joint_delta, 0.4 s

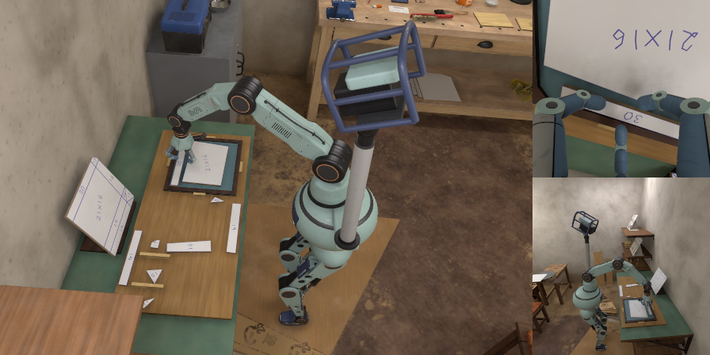R joints 21 52 76 0 45 -99, 566 -229 49, 2 -5 -100, 20 98 -4, 47, tips 0 -32 133, 27 16 133, -28 16 133. Torso joints 305. Base. Camera 246 1050 1443, -2 -65 -76, -100 -4 6

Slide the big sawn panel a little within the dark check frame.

R568438628576431743501t500500499i501501500m499501500 B500500500
